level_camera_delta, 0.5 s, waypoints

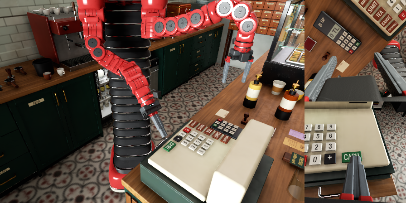R 53 532 594, 46 68 -56, -77 0 -63, 0. L 369 370 773, 0 100 0, -100 0 -8, 80. Camera 1642, 0 53 85, 100 -1 0

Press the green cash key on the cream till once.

R501501502500501500500 L500500500500500500500
